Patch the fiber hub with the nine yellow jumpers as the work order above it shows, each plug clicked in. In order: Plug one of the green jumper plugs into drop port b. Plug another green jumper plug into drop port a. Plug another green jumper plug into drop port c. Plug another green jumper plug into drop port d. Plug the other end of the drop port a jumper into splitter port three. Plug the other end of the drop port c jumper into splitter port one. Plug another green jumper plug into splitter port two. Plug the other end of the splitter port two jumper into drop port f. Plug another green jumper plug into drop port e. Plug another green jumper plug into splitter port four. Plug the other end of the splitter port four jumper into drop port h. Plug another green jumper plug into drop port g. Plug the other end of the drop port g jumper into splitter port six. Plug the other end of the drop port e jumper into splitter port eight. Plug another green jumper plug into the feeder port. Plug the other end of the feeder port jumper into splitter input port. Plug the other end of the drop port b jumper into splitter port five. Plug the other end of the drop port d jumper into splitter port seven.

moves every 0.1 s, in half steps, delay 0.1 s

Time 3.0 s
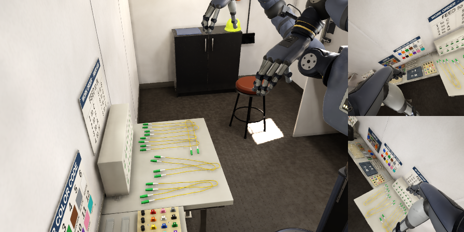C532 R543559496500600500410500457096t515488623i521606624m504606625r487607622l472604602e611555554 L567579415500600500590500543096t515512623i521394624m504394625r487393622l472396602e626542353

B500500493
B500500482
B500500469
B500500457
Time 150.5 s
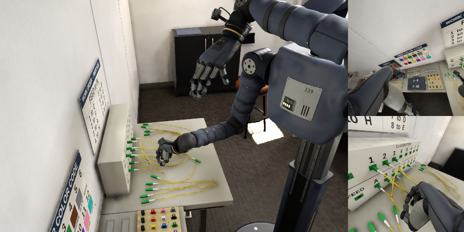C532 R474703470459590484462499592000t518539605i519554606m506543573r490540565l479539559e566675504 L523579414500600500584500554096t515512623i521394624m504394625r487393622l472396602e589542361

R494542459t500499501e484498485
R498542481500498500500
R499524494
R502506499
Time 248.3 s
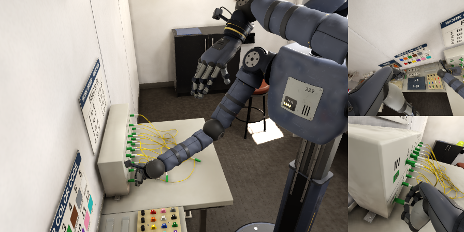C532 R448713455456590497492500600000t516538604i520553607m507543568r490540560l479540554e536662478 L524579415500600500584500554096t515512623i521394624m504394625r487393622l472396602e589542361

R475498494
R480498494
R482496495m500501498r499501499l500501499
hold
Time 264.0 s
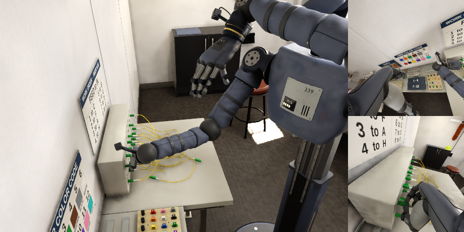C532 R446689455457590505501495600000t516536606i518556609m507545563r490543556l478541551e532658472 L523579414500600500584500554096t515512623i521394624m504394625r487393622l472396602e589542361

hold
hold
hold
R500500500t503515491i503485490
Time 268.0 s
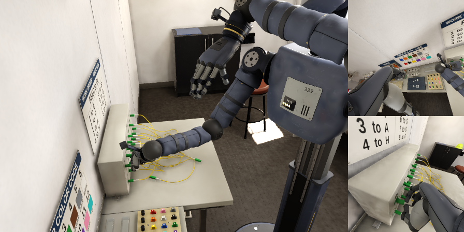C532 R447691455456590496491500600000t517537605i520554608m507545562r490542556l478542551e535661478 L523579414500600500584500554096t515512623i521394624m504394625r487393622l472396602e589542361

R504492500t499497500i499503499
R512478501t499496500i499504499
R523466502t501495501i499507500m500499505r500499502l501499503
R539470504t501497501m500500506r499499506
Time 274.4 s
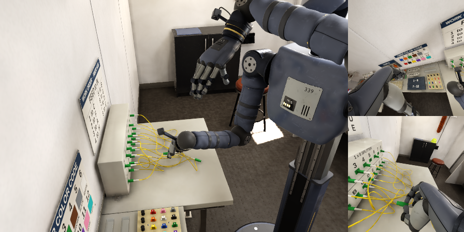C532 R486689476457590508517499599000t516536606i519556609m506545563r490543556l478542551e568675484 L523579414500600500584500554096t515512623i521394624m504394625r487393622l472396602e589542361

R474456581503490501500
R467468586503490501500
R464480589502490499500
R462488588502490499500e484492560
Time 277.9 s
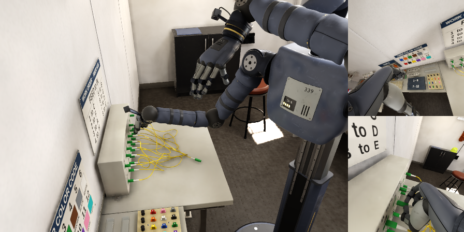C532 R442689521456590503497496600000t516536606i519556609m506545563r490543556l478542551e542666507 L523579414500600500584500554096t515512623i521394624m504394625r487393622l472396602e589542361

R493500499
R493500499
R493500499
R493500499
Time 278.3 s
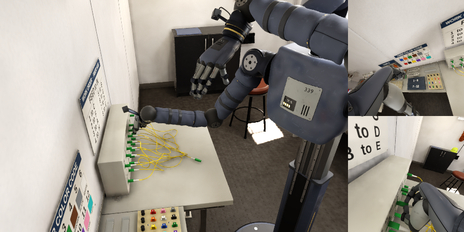C532 R440689521456590503497496600000t516536606i519556609m506545563r490543556l478542551e540665506 L523579414500600500584500554096t515512623i521394624m504394625r487393622l472396602e589542361

R492498497
R492500497
hold
hold
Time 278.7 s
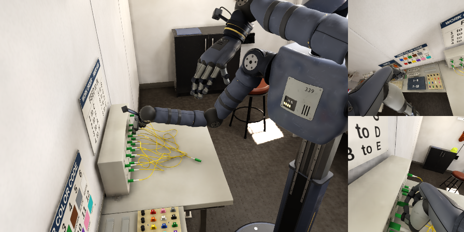C532 R440689521456590503498495600000t516536606i519556609m506545563r490543556l478542551e539665506 L523579415500600500584500554096t515512623i521394624m504394625r487393622l472396602e589542361

hold
R492498497t503518489i504482487
R489496496t504516490i504483488
R489498496t503515492i503484489
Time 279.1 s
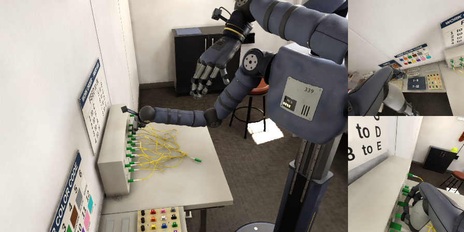C532 R439689521456590503498495600000t516536606i519556609m506545563r490543556l478542551e539664506 L523579415500600500584500554096t515512623i521394624m504394625r487393622l472396602e589542361

R491502495t503511494i502488492
R499504498t501504499i501496498
R504504500t500499500i499501500
R505502502500500500500t499497500i497502500
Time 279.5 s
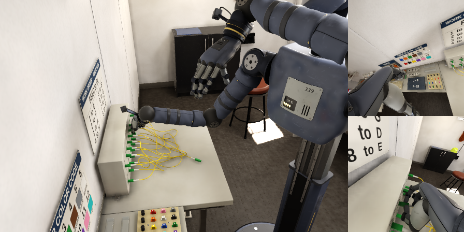C532 R439689521456590503498495600000t516536606i522555609m506545563r490543556l478542551e539664505 L523579415500600500584500554096t515512623i521394624m504394625r487393622l472396602e589542361

R504502500t500496500i499504500
R509504500498496501500t500496500i499504500
R515506500496492500500i499504499m500500501r500500501l500500501
R518506501493492499500t501500500m500499505r500500503l501498503
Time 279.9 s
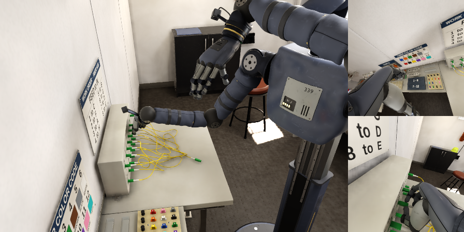C532 R440689520456590502496496600005t515532606i519559609m506545563r490543556l478542551e541665506 L523579414500600500584500554096t515512623i521394624m504394625r487393622l472396602e589542361

R518508501493492499500t502501500m500498507r500499503l500499503e522508519
Rm500498508r500498507l501498505
R503500501500498500500m500500506
Rm500500502r500500504l500500503
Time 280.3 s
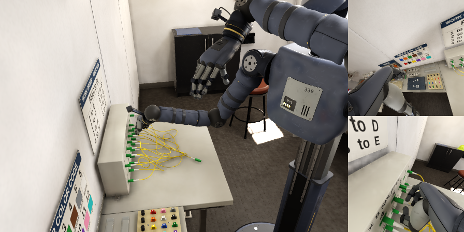C532 R443691520456590496491500600005t517532606i518562608m506543569r490541560l478540555e545667509 L523579415500600500584500554096t515512623i521394624m504394625r487393622l472396602e589542361

Rt501504501i501495500m500500503r500500503l500500503
hold
R502500499i500495500m500500502
Rt500502500i500495500
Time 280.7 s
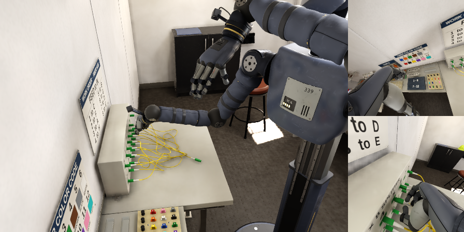C532 R443691520456590496491500600001t517535607i519558608m506543573r490541565l478539559e545667509 L523579414500600500584500554096t515512623i521394624m504394625r487393622l472396602e589542361

Ri500495500
Rt500497499i501494499
Rt500501498i501496497m500500499r500500499l501500499
Rt501507495i502494494m500500497r500500497l501500497
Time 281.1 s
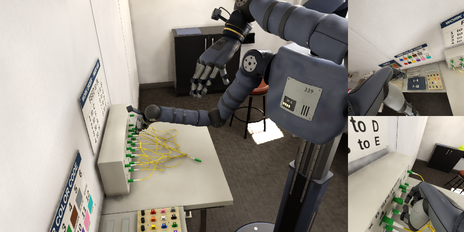C532 R443691520456590496491500600000t517536607i519554609m506543574r490540566l478539560e545667509 L523579415500600500584500554096t515512623i521394624m504394625r487393622l472396602e589542361

Rt502512494i502492494
Ri501493495m500500497r500500497
R497498499i500491495m500500497r500500497l501500498
R493498499m500500497l501501498
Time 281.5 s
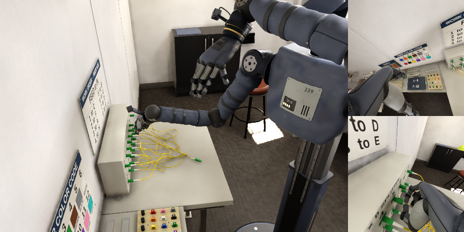C532 R444691520456590496491500600000t519538605i521553607m506543571r490540563l479539557e545667509 L523579415500600500584500554096t515512623i521394624m504394625r487393622l472396602e589542361

R490498498t501509495m500500497r500500497l501501498
R487496495t501509496i499490494m500500497r500501497l500500498
R481496493
R478496490m500500497r500501497l500500498
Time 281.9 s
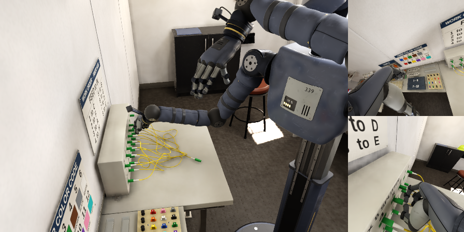C532 R443691521457590496491500600000t518538605i522553607m506543567r490541560l479540554e544667509 L524579415500600500584500554096t515512623i521394624m504394625r487393622l472396602e589542361

R478496490
R477498489 L494502496
R478498490m500501498r500501499l500501499
hold
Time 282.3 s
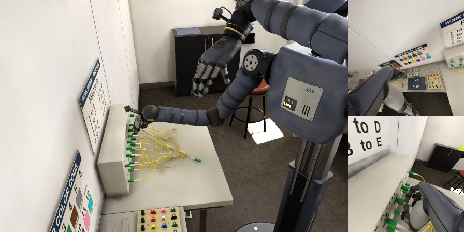C532 R441691520457590497492500600000t517538605i520553607m506543564r490541557l479540552e542666508 L524579415500600500584500554096t515512623i521394624m504394625r487393622l472396602e589542361

hold
Rm500501500r499501499l500501499
hold
R486500493
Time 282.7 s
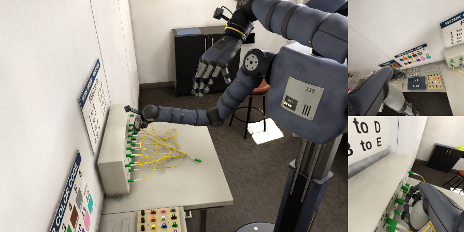C532 R441690520457590496492500600000t517538604i520553607m506544563r490542556l478541551e542666508 L524579415500600500584500554096t515512623i521394624m504394625r487393622l472396602e589542361

R496500497
R503500501t501505498i500494497
R504500500t499500500i500499500
R504498498t500498500i500501500
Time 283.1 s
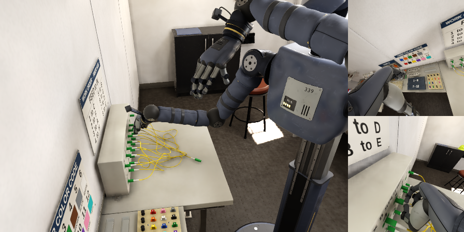C532 R442690520456590496491500600000t517538605i520553607m506545563r489543556l478542551e543666508 L523579414500600500584500554096t515512623i521394624m504394625r487393622l472396602e589542361

R504496500t500497500i501503500 L503498501
R510486502t500496501i500503499
R517470503t500494501i499508499m500499503r500499502l500499501
R533466505t500497501i498507500m500499506r501497503l501497503 L500500500
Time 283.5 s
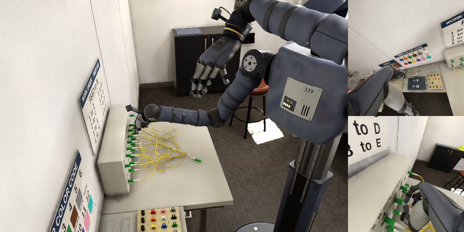C532 R443689520456590496491500600001t517535605i521556608m506545563r489543556l478542551e544667509 L523579414500600500584500554096t515512623i521394624m504394625r487393622l472396602e589542361

R553476504t500498500m500498507r500498506l500499504
R570486503500492500500m500499507r500499504l501499503e559518528
R583492499500476500500t500499500i499500500m500500505r500500503l501499506e585518545
R583496494500458500500r500500502e601510557
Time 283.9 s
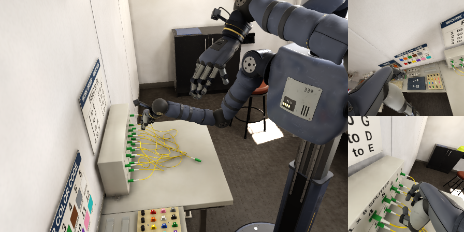C532 R454683521456590495488500599006t517532606i519563608m506543570r490540561l478540555e553669513 L523579414500600500584500554096t515512623i521394624m504394625r487393622l472396602e589542361

R570496489500440500500m500501502r500500502e601496570
R559496484500430500500m500500501r500500502e594480580 L502500499
R553496482500428500500m500500501r500500502e585466584
R552496480500428500500r500500502e577452585
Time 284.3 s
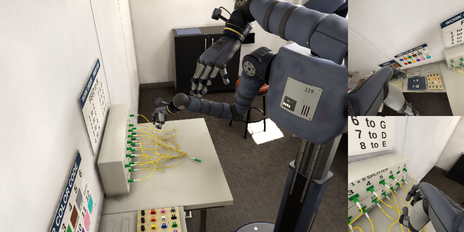C532 R470683518462590478449500586007t517531606i518563607m506544574r490540564l479539559e575669528 L523579415500600500584500554096t515512623i521394624m504394625r487393622l472396602e589542361

R552496480500428500500r500500502
R552496480497428499500
R552498480497428499500
R551500481498428501500
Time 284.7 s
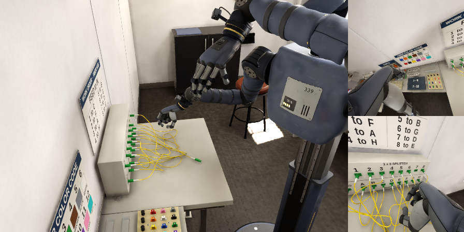C532 R483682513480590462411500546007t517531606i518563607m506543574r490540566l479539559e589656546 L523579414500600500584500554096t515512623i521394624m504394625r487393622l472396602e589542361

R551500481500428500500
R550502479500428500500e494428554
R548502480499428498500e493476519
R549502477497428499500e487500501
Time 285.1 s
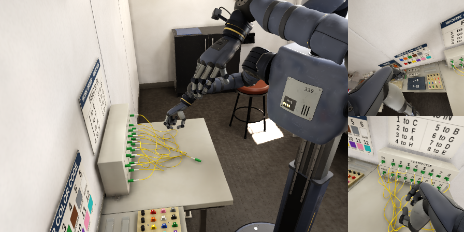C532 R496682508503590457400500492007t517531606i518563607m506543574r490540566l479539559e592638561 L523579415500600500584500554096t515512623i521394624m504394625r487393622l472396602e589542361

R552502474498426501500e477494506
R552510474500426500500
R551524476500428500500
R542546481500440500500
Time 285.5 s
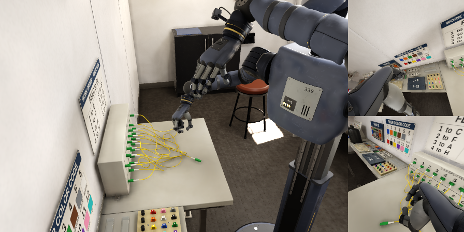C532 R508683503526590465419500441007t517531606i518563607m506543574r490540566l479539559e588637563 L523579414500600500584500554096t515512623i521394624m504394625r487393622l472396602e589542361

R525576488499464498500
R511592495499484498500
R504592498500494500500
R502580499
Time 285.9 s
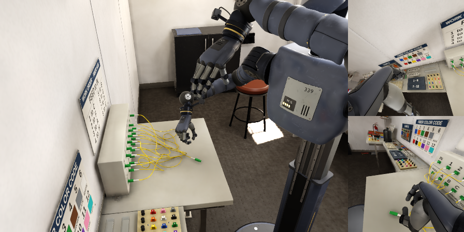C532 R514698500536590474441500419007t517531606i518563607m506543574r490540566l479539559e582640561 L523579414500600500584500554096t515512623i521394624m504394625r487393622l472396602e589542361

R500564500
R500540500
R500516500
hold
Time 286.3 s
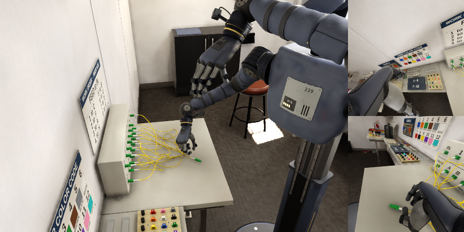C532 R515712500536590474442500419007t517531606i518563607m506543574r490540566l479539559e580646557 L523579414500600500584500554096t515512623i521394624m504394625r487393622l472396602e589542361

hold
R508508494501496502500
R516518488501492502500 L500500500
R517522485500490500500
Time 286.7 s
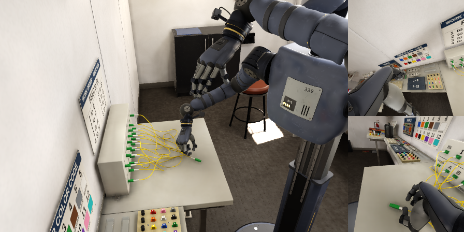C532 R515713500536590475443500418007t517531606i518563607m506543574r490540566l479539559e580646557 L523579414500600500584500554096t515512623i521394624m504394625r487393622l472396602e589542361

R516524488500490500500
R513524490500492500500
R510524493
R507522497500498500500
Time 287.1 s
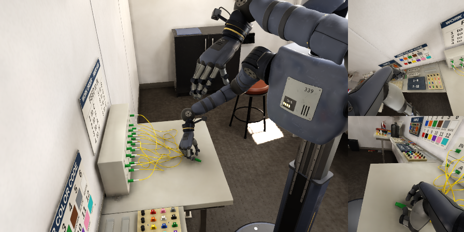C532 R519719497537590478449500414007t517531606i518563607m506543574r490540566l479539559e580648555 L523579414500600500584500554096t515512623i521394624m504394625r487393622l472396602e589542361

R502518499
hold
hold
R502500499t500504500i500496500
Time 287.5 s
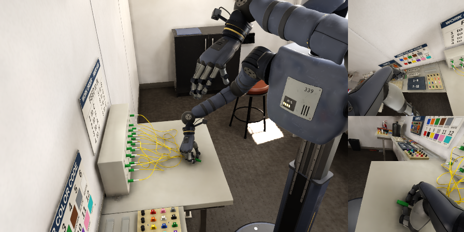C532 R519722497537590478450500414007t517531606i518563607m506543574r490540566l479539559e580650553 L523579414500600500584500554096t515512623i521394624m504394625r487393622l472396602e589542361

hold
Rt500504500i500495500
Ri500495500
Rt500502500i500495500
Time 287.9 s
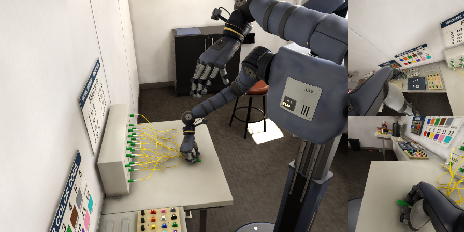C532 R519722497537590478450500414002t517534606i518559608m506543574r490540566l479539559e580650553 L523579414500600500584500554096t515512623i521394624m504394625r487393622l472396602e589542361

Ri500498500
Rt501501499i501497498
Rt501504498i501494497m500500497r500500497l500501498
Rt501507496i502492495l501500497
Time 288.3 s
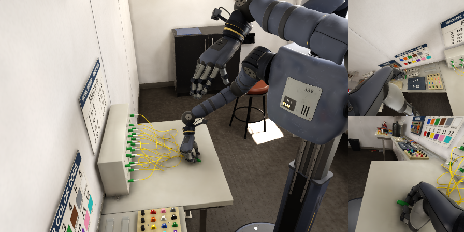C532 R519722497537590478450500414000t517535606i518557608m506543574r490540566l479539559e580650553 L523579414500600500584500554096t515512623i521394624m504394625r487393622l472396602e589542361

Rm500500497r500500497l501500497
Rm500500497r500500497l501500497
Ri501492496m500500497r500500497
Rm500500497l500500498
